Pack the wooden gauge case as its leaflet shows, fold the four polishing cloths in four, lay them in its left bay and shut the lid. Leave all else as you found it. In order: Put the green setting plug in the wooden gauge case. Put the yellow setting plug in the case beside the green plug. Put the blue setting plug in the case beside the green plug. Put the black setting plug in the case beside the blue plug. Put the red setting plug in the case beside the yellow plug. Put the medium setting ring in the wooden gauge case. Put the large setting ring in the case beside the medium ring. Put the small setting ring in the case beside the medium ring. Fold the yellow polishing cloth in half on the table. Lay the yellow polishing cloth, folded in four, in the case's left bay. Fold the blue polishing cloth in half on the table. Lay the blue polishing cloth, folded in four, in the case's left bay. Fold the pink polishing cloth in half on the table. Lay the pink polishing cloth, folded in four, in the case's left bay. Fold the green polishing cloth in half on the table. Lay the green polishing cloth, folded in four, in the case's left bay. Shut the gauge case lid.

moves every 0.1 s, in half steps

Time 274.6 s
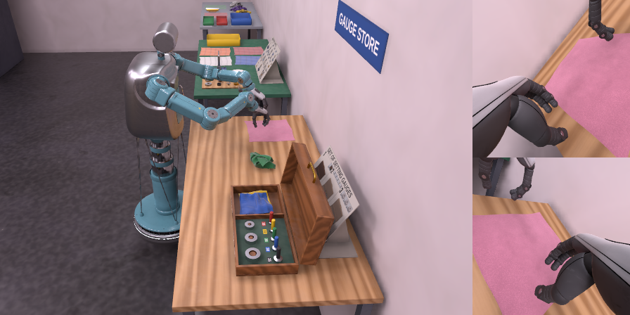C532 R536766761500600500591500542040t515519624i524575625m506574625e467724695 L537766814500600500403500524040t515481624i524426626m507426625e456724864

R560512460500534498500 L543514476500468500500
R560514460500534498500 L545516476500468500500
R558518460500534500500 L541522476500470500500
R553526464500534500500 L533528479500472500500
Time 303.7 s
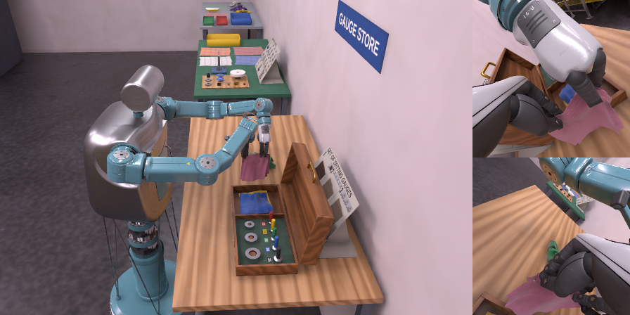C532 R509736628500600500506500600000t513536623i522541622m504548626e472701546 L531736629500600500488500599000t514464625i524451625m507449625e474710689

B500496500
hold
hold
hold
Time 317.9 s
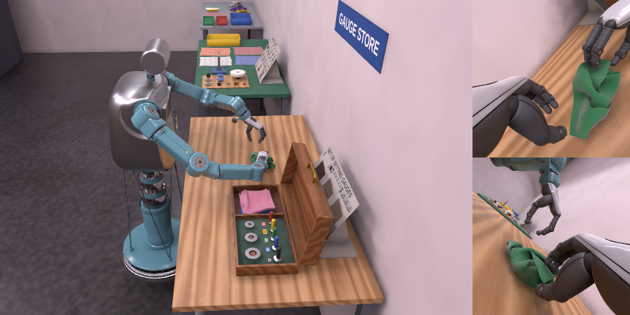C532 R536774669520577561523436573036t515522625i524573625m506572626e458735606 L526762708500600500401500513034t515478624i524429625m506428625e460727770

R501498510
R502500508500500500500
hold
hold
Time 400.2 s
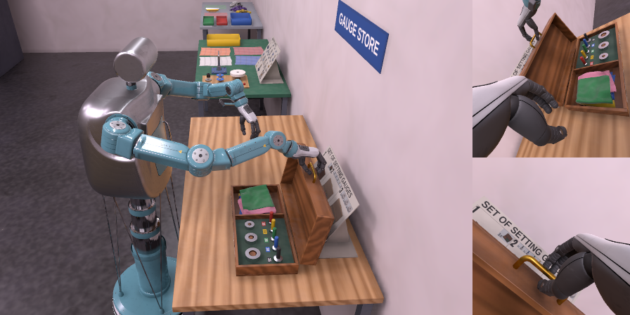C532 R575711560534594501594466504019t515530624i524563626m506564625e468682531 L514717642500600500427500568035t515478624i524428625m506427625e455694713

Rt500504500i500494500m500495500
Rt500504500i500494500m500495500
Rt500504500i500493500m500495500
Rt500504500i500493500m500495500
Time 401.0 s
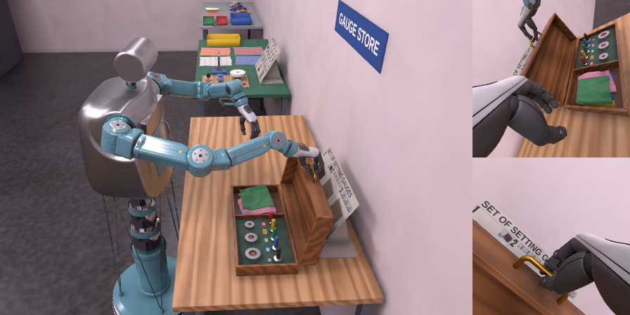C532 R575711560534594501594466504001t515535625i524551626m506552625e468682531 L514717642500600500427500568035t515478624i524428625m506427625e455694713

Rt502522492i497489496m499493495
Rt503525489i496487494m499491495
hold
Rt502523490i496486493
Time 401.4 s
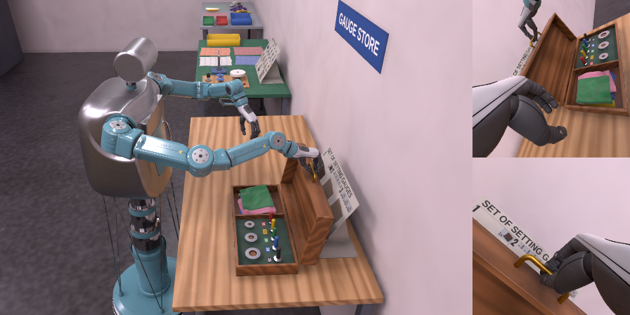C532 R574712560534594501594466504000t515540623i522549625m506548622e468682531 L514718642500600500427500568035t515478624i524428625m506427625e455694713

R502494500500500498500i498486494
hold
hold
hold
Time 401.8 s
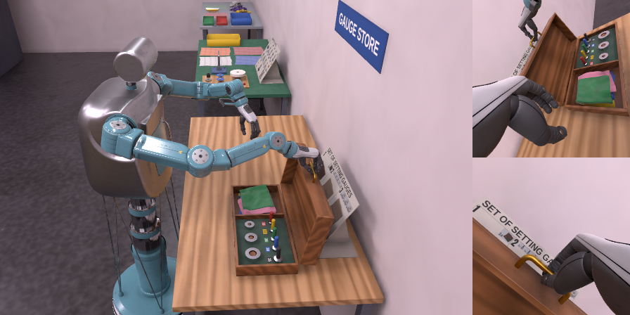C532 R574712560534594501594466504000t514540623i517550625m505547622e468683531 L514717643500600500427500568035t515478624i524428625m506427625e455693713

R496490498t503522491i502484494m500495498
R490488497500500498500e496500476
R482486497500500496500t502522491e492504466
R474484498500498496500t501523490i499486494
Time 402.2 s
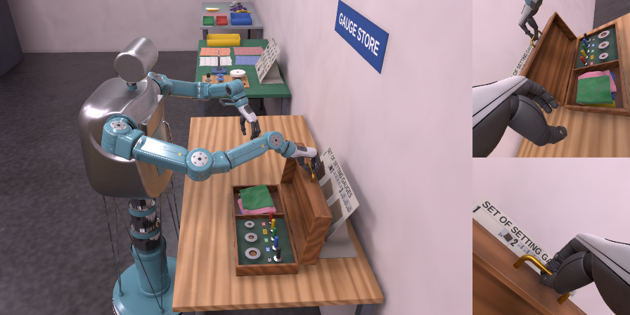C532 R573711560535594501593465503000t515538624i521549625m506546622e467683527 L514718642500600500427500568035t515478624i524428625m506427625e455694713

R466484498500498494500m499496497
R462486498502500494500
R456480499502500494500
R450480497499498492500
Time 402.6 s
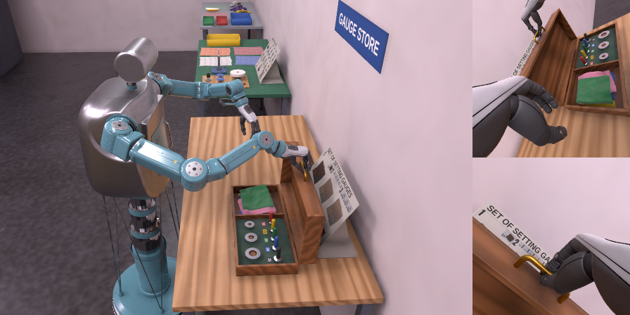C532 R564709559540592502592460503000t515538624i522549625m505546622e463688519 L514718642500600500427500568035t515478624i524428625m506427625e455694713

R446482497499498492500
R442486498501500492500
R442486498501500492500
R442488498499498492500
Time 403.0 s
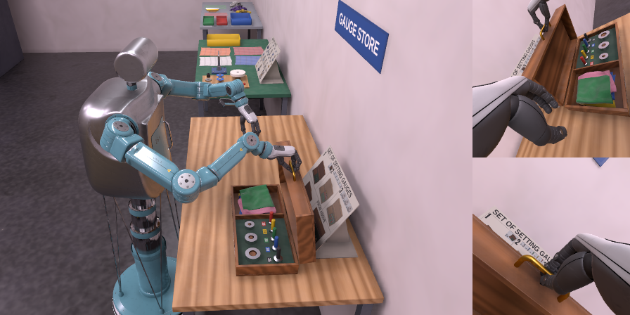C532 R553709559545589502589455503000t515537624i521548625m505546622e457693510 L515718642500600500427500568035t515478624i524428625m506427625e455694713

R442490498499498492500t500525490i498488495e469514462
R440492498499500492500e470514464
R440494498499500492500e470516466
R440498496499498492500e468516468
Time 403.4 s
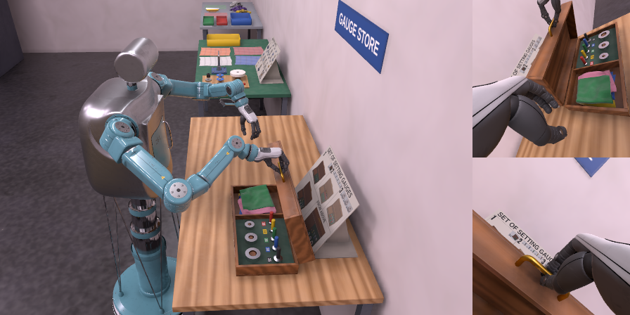C532 R542710558551586502586449504000t515537624i520548625m505546622e450698503 L515718642500600500427500568035t515478624i524428625m506427625e455694713

R440500496501498492500e466516470
R442502496501500492500e466514474
R450502497500500494500e473512478
R460500499500500496500t503526488i499487494e479508483
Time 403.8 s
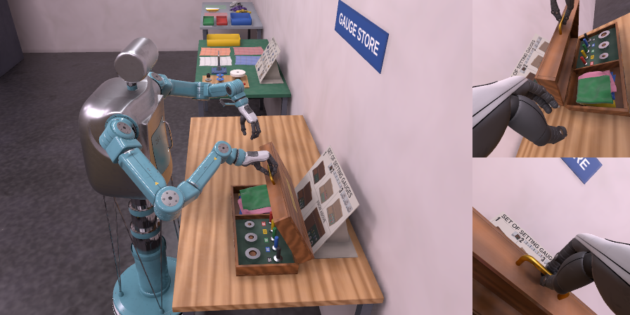C532 R533713558556583502583444503000t515537624i520548625m505546622e443702498 L515718642500600500427500568035t515478624i524428625m506427625e455694713

R474494498e487502489
R486490499e496498494
Rt502525489i494490495e502496498
hold
hold
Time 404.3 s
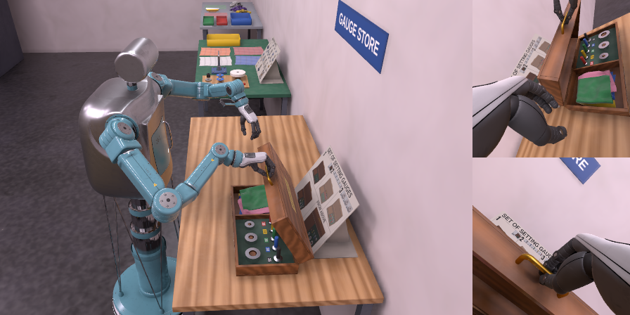C532 R531713558556583502583444503000t517538624i524548625m505546622e442703497 L515718642500600500427500568035t515478624i524428625m506427625e455694713

R486494503500498498500
R478502501
R470508500500498496500i496487494
R466510500
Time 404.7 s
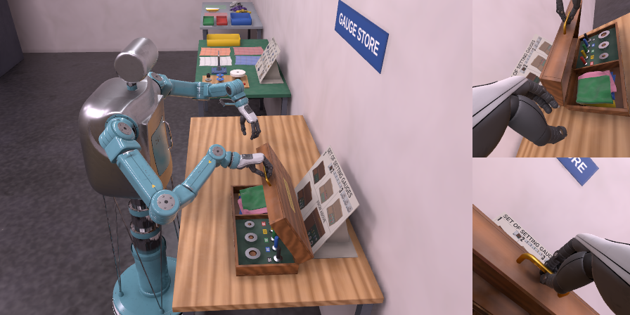C532 R528715557558582503581442504000t516539624i524548625m505547622e439704496 L515718642500600500427500568035t515478624i524428625m506427625e455694713

R460512501500500496500e475510488
R456516501500500494500e471512486
R452520501500498494500e465514484
R448526501500498494500e461516484
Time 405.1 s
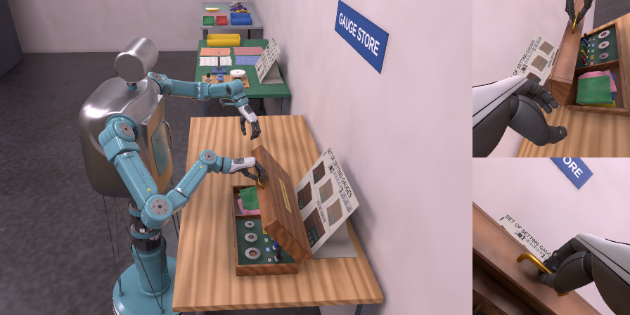C532 R521719557561579503579439503000t517539624i526548625m505546622e433707493 L515718642500600500427500568035t515478624i524428625m506427625e455694713

R448530499499498492500e459518487
R448532501499500492500e459518489
R450534499500500494500e459518491
R452536499500498494500e459516493
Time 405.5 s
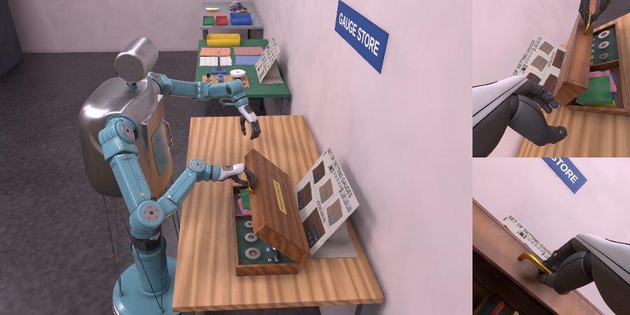C532 R513726557566575503575434503000t517539624i526548625m505546621e424711491 L515718642500600500427500568035t515478624i524428625m506427625e455694713

R454536501500498494500e462516494
R460532501500498496500e468512496
R472520502500500498500e480506497
Ri493486493m500497498e492502499
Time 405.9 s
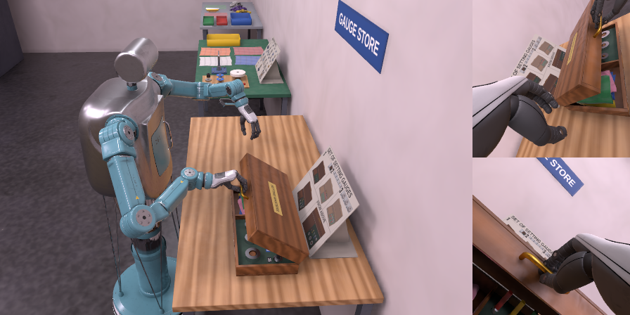C532 R507732556570572503572430503000t517539624i526548625m505546621e418714490 L515718642500600500427500568035t515478624i524428625m506427625e455694713

hold
hold
hold
R492508499t504522490i498485493m500496498
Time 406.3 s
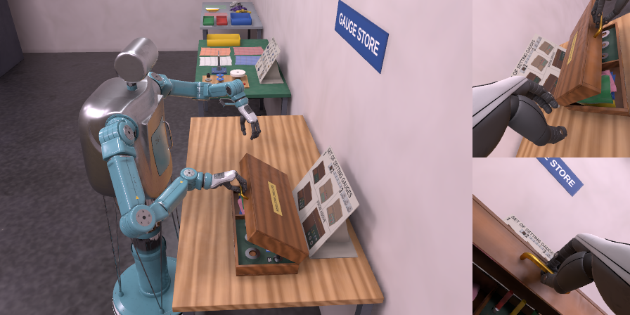C532 R506732557570572503572430503000t515540623i521549625m505546621e418714490 L515718642500600500427500568035t515478624i524428625m506427625e455694713

R490518499
R484526499500500500500
R480532499500500498500
R476538498500500496500
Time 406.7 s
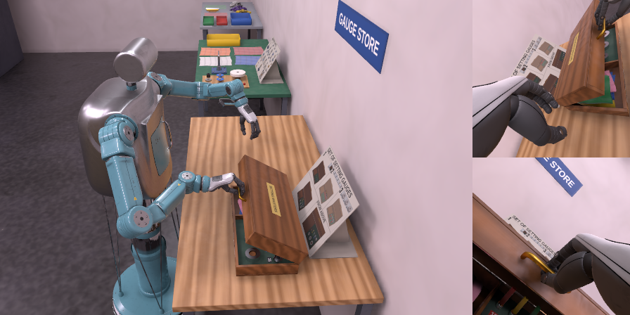C532 R504736557571570503570429503000t516541623i521549625m505545621e415716491 L514718642500600500427500568035t515478624i524428625m506427625e455694713

R474540498500500496500t502522490
R478548499500500494500i498486494e478510503
R480548499500500494500
R480544499500498494500i497486494
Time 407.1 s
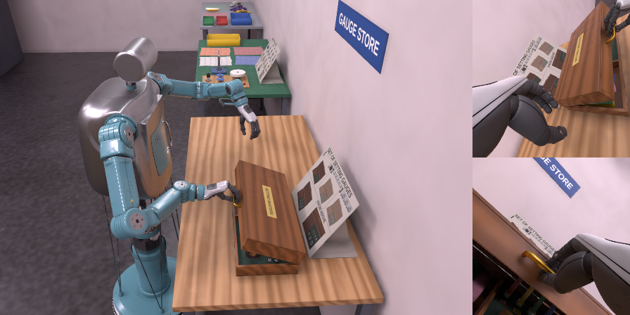C532 R499744556574567503567426503000t516541623i526547625m505545621e410718492 L514717642500600500427500568035t515478624i524428625m506427625e455694713

R480544501500498494500t502523490i493487494m500496498
R482542501500500494500
R486540499500500494500
R488538499500500496500
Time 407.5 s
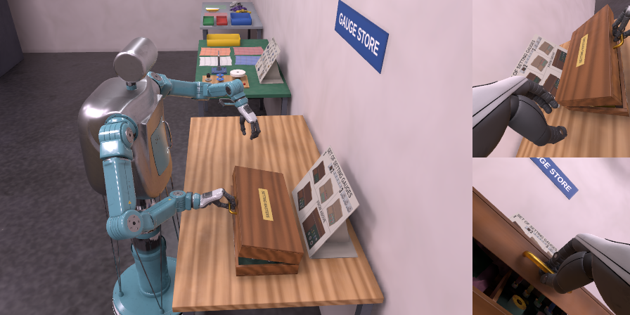C532 R496753556577563504563423503000t516540623i525547625m506544621e406721494 L514718642500600500427500568035t515478624i524428625m506427625e455694713

R488534501500500496500
R490526501500500496500
R492520501
R494512500
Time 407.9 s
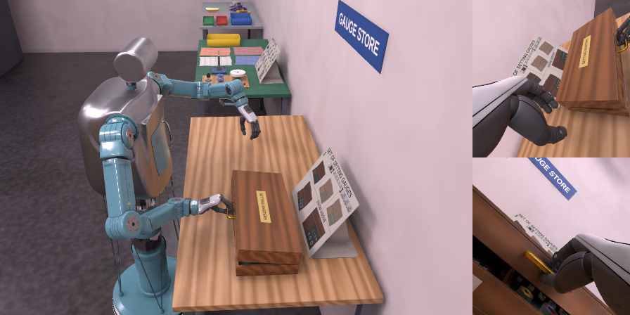C532 R494758556579561504561421503000t516540623i525547625m506544621e405723496 L514718642500600500427500568035t515478624i524428625m506427625e455694713

hold
hold
hold
R498500500498500500500
R498502500
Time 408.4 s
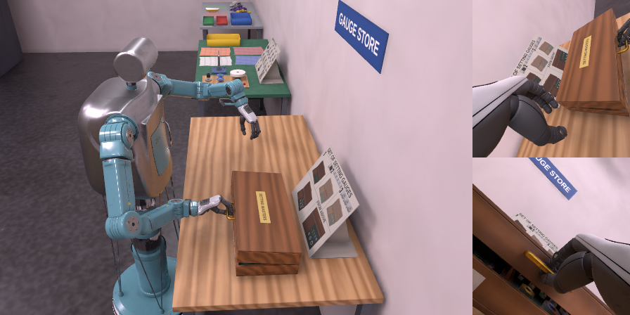C532 R494760556579561504561421503000t516540623i525547625m506544621e404723496 L514718642500600500427500568035t515478624i524428625m506427625e455694713

R498504500498500498500
R498506500
R498506500
R498506500500500500500t503524489
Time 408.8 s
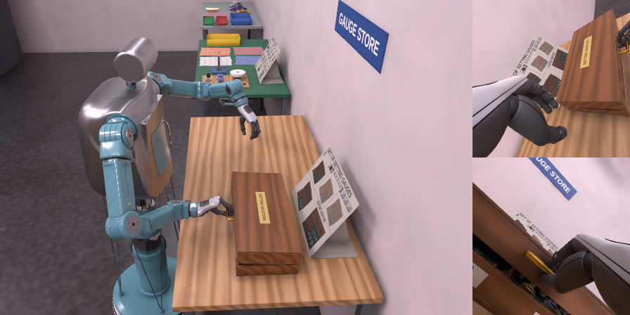C532 R494761556580560503560420503000t516540623i525547625m506544621e404724497 L514718642500600500427500568035t515478624i524428625m506427625e455694713

R498506500
R498506500500500498500
R498506500
R500506500
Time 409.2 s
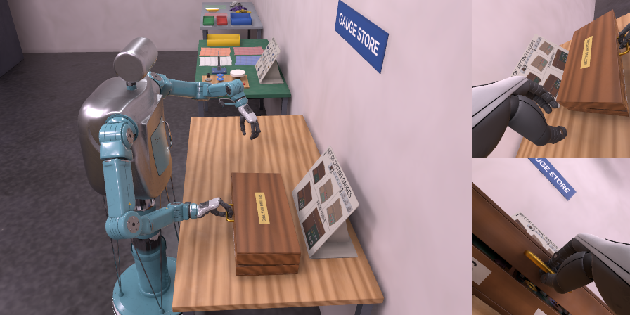C532 R493763556580560503559420503000t516540623i525547625m506544621e404725497 L514718642500600500427500568035t515478624i524428625m506427625e455694713

R500506500
R500506500
R500506500500500498500
R500506500
